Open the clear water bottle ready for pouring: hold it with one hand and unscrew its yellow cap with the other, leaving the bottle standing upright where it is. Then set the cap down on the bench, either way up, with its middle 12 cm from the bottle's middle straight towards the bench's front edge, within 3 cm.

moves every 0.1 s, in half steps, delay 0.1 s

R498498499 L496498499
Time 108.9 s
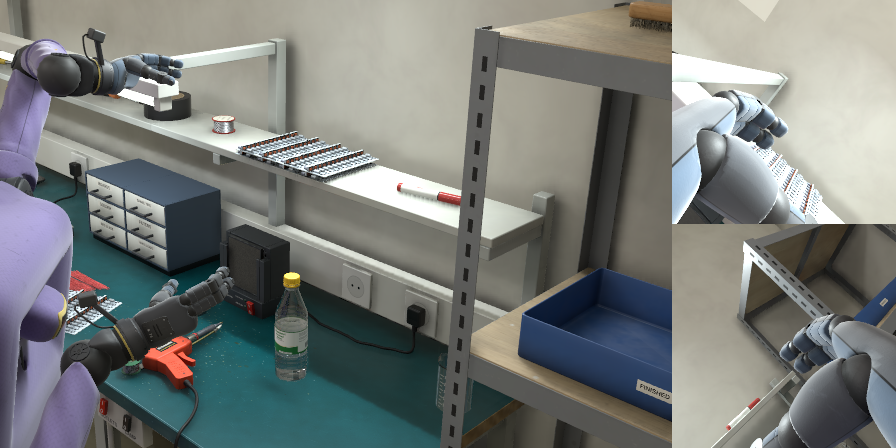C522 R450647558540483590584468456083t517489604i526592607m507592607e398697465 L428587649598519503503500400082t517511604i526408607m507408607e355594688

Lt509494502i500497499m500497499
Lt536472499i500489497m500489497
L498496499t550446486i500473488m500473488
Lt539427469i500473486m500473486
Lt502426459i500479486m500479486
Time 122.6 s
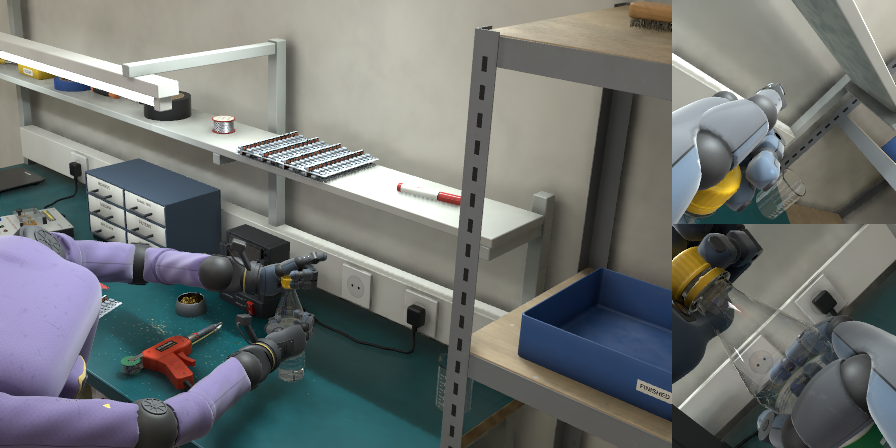C522 R483706641487506599599498513023t518522603i526560605m507560605e432695530 L497680627573506432432500427000t550415566i526480556m507480556e399700691

L505496510500454500500
Rt502531489i500475488m500488496 L503496509500454500500
L503496509500454500500e544526445
L503496509498456499500e543518449
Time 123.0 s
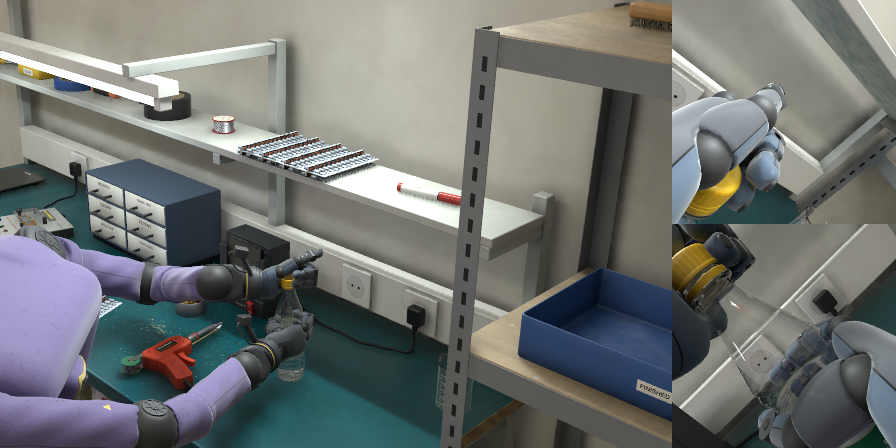C522 R482706641487506599599498513022t518522603i526560605m507560605e432695530 L498680631590506456456501410000t550415566i526480556m507480556e405707682

L501496503499472497500
L499496497
L497496495500494500500
hold
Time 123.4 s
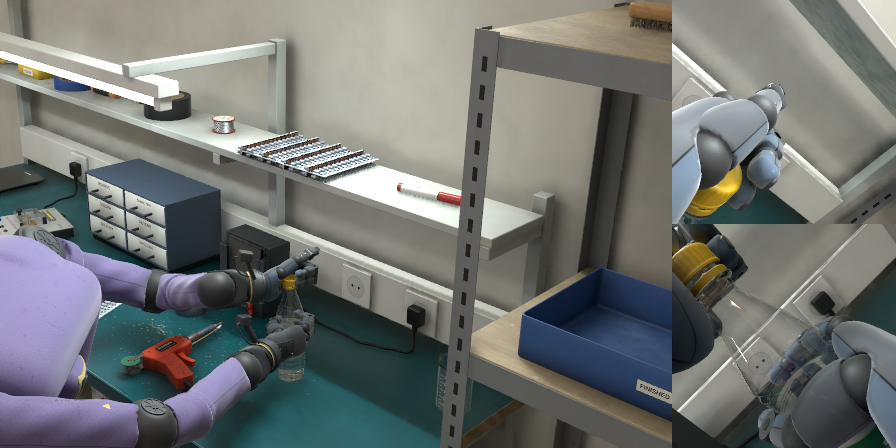C522 R483706641488506599599499512022t518522603i526560605m507560605e432695530 L499680633595506470470501405000t550415566i526479557m507479557e410709677

hold
Lt501501501i500498489m500498488
Lt511512508i500500503m500500503
Lt515538525i500485534m500485534
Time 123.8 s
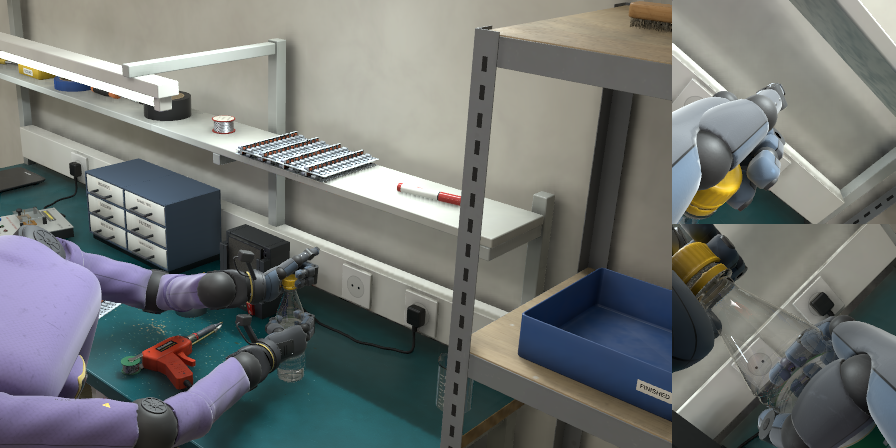C522 R483706641489506599599498511022t518522603i526560605m507560605e432695530 L499680633595506471471501404000t551416567i526479557m507479557e410709676

Lt497565536i500456549m500456549
Lt460581530i500431541m500431541
Lt454563515
Rt500530489m500488496 Lt463536501i500467502
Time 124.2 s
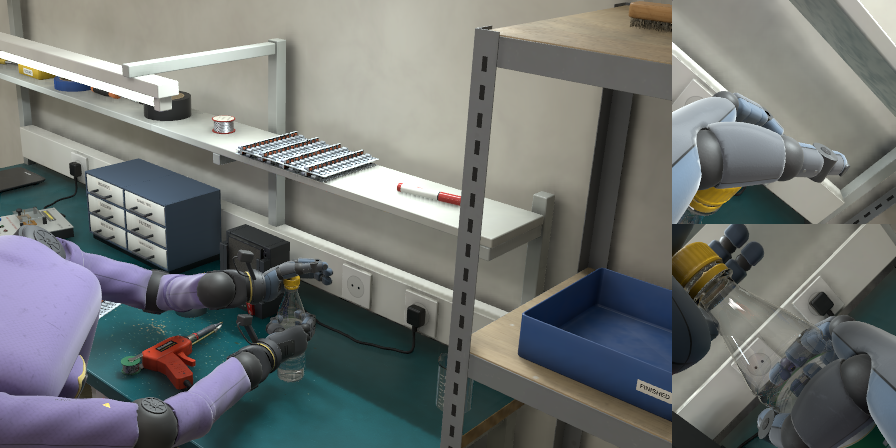C522 R483706641489506599599499511022t518522603i526560605m507560605e432695530 L499680633595506471471500404041t542487607i526430608m507430608e410710676

Lt482516496i500488498m500488498
Lt490512496
L498494493499502502500t496494500i500505499m500505499
L492472493503508509500t499484502i500511500m500511500
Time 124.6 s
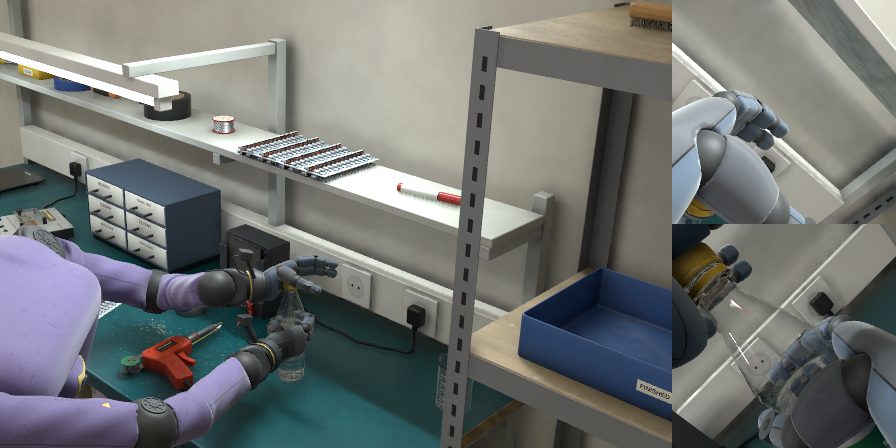C522 R483706641489506599599499511022t518522603i526560605m507560605e432695530 L499679633595506471471500404082t516512604i526409607m507409607e411709676

L484446492509518518500t501483502i500512500m500512500
L479440493514534528500t502493501i500511500m500511500
L477448492516546533500t501496500i500505500m500505500
L476456496522554535500t501500500i500500499m500500499
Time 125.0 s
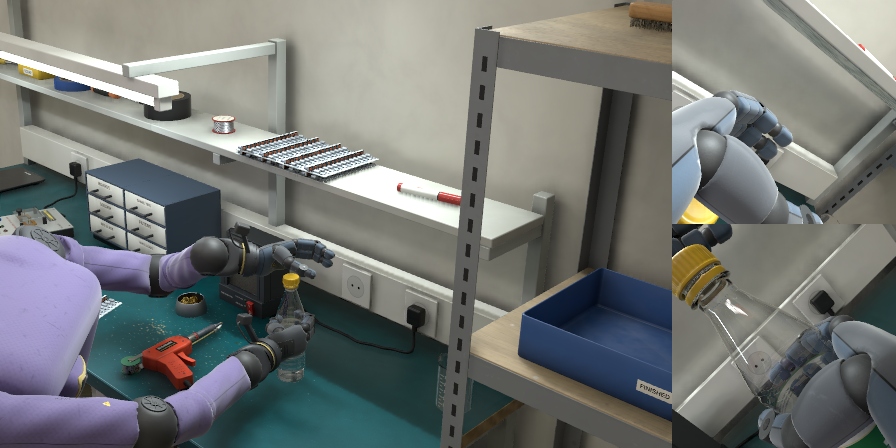C522 R483706641488506599599499512022t518522603i526560605m507560605e432694531 L495670631586524455453501412057t516496606i526423607m507423607e411702681

L478464497526558536500t500492500i500503500m500501500
L481470500531560534500t500498500i500502500
L483474501536560531500t500488499i500510499m500505500
L484480503542560527500t500502500i500501500m500501500
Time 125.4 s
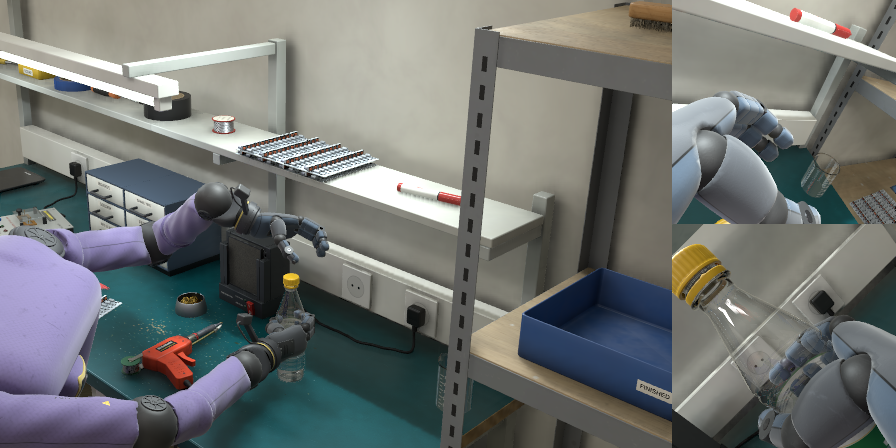C522 R483706641488507599599499512022t518522603i526560605m507560605e432694531 L490664631551554433421501439051t517492606i526425607m507425607e408688690

L486484504545560524500
L489490503549560518500t500506500
L491494501551560513500
L493498502552558507500
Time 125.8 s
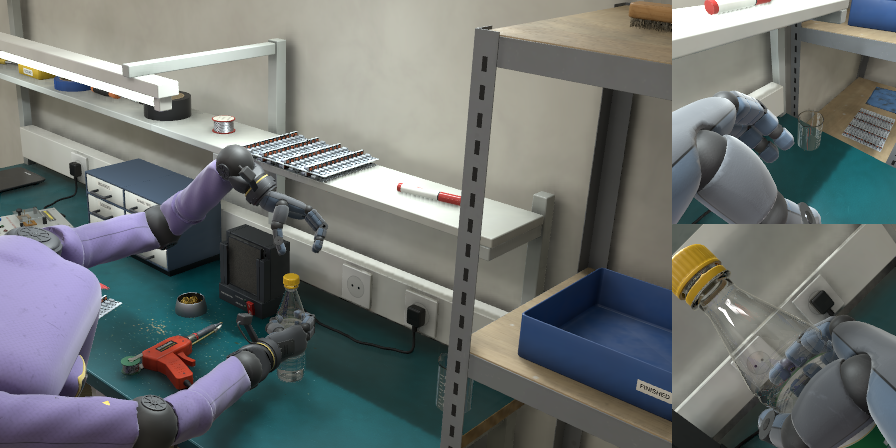C522 R483706641489507599599499512022t518522603i526560605m507560605e432694531 L487662632512581443402500479052t517493606i526426606m507426606e412678688

L495502503554558503500
L495508503552560496500
L496512501549560491500
L497518501543562485500
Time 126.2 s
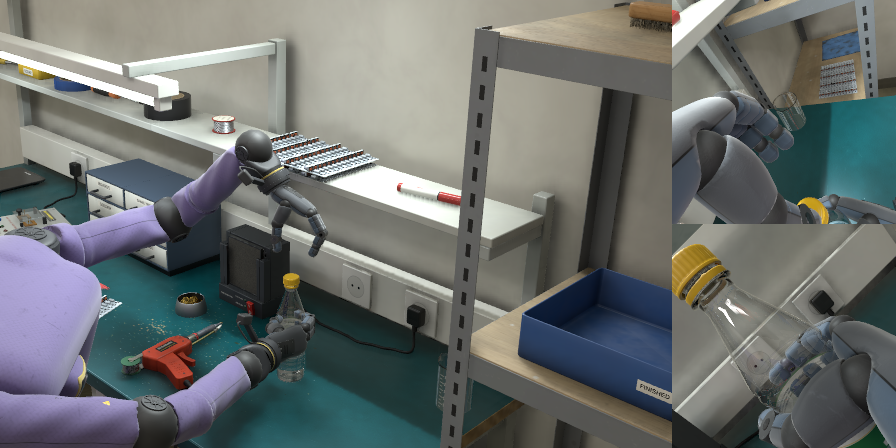C522 R483706641489507599599499512022t518522603i526560605m507560605e432694531 L486664634494597478403500523052t517494606i526426606m507426606e419671682

L499524502535568484500
Rt500529490i500475487m500487495 L499528504521566488500
L499530502508562494500
L500526500501552498500
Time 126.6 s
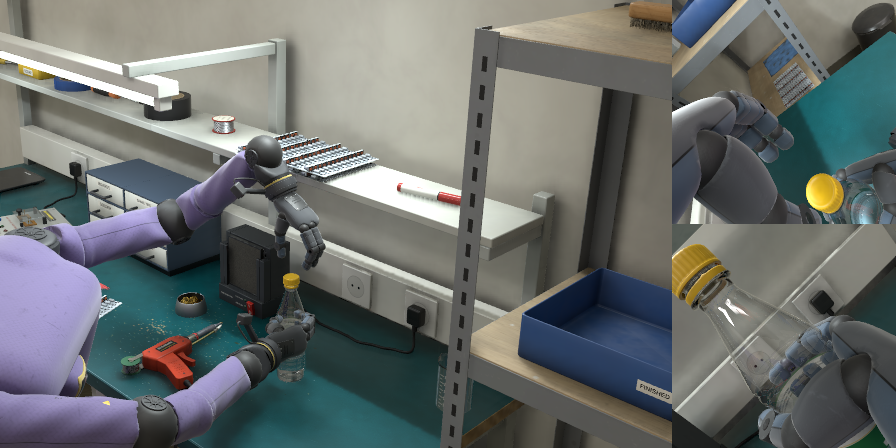C522 R483706641489507599599499512022t518522603i526560605m507560605e432694531 L486670636500600501425499566052t517494606i526426606m507426606e421671681

L499520497500540500500
L499512497500524500500
L498504499
hold
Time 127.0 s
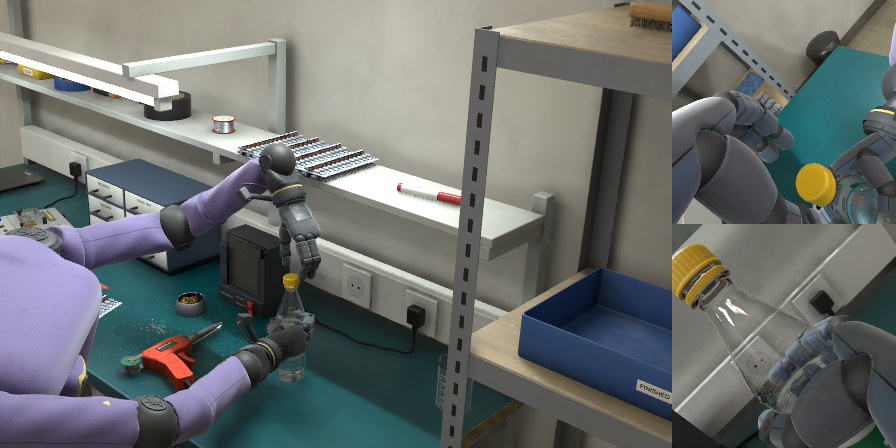C522 R483706641489507599599499512022t518522603i526560605m507560605e432694531 L486674636500600501444500583052t517494606i526426606m507426606e422674679

hold
L497508491t500498500i500502500m500502500
L497520484t500495500i500505500m500505500
L497526489
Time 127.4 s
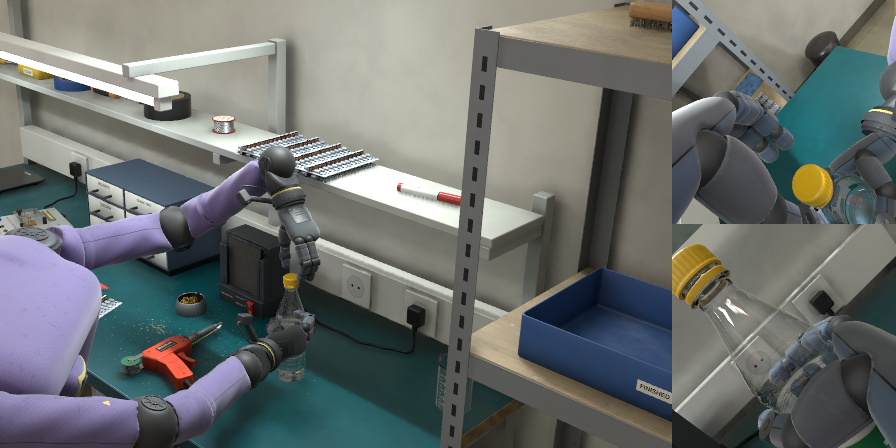C522 R483706641489507599599499512022t518522603i526560605m507560605e432694531 L486676635500600501444500583051t517493606i526427606m507427606e422674679

L497522495t500495500i500505500m500505500
L499514497t500501500i500505500m500505500
Li500505500m500505500
Li500505500m500505500
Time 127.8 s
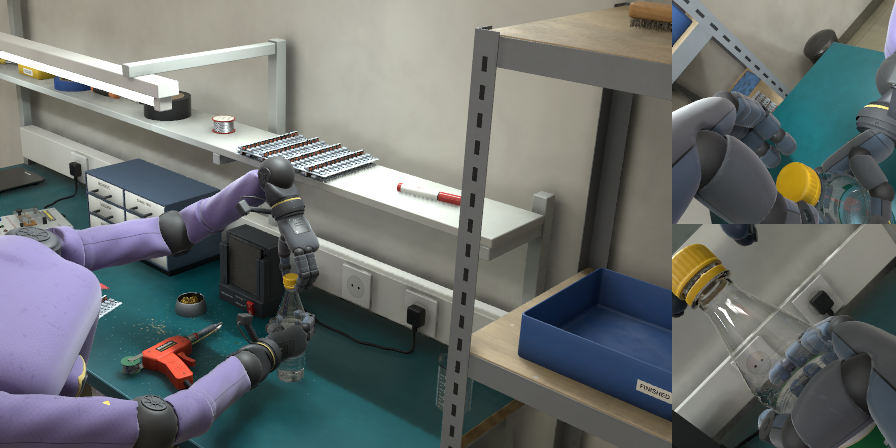C522 R483706641489507599599499512022t518522603i526560605m507560605e432694530 L486680634500600501443500582042t517491606i526433607m507433607e421677680

Li500505500m500505500
Li500505500m500505500
Li500505500m500505500
Li500505500m500505500
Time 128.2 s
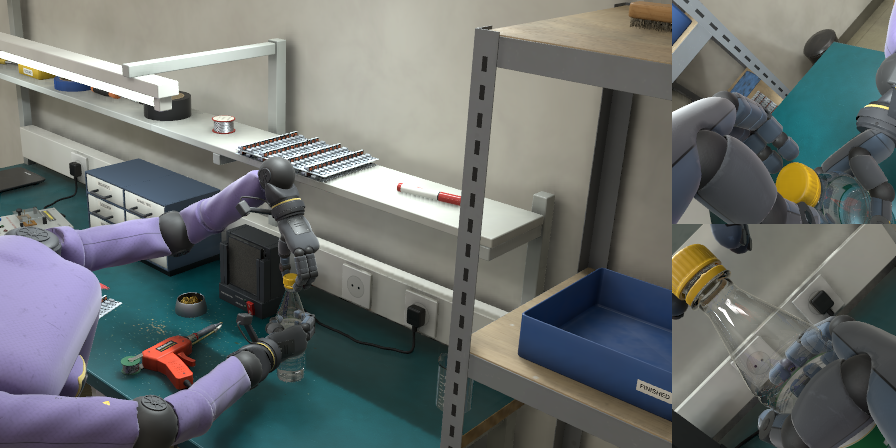C522 R483706641489507599599499512022t518522603i526560605m507560605e432694531 L486680634500600501443499582038t517492606i526438607m507438607e421678680

Li500505500m500505500
Li500505500m500505500
Li500505500m500505500
Rt499529490 Li500505500m500505500
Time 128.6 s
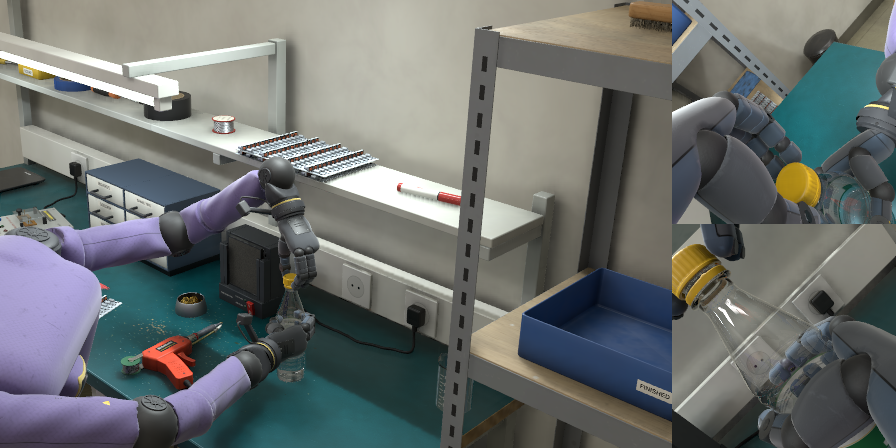C522 R483706641489507599599499512022t518522603i526560605m507560605e432694531 L486680634500600501443499582031t517492606i526445607m507445607e421678680

L498496499500492500500i500505500m500505500
L498496499500458500500i500505500m500505500
L498498499500422500500i500499500m500506500
L496498499500406500500m500506500e484492518
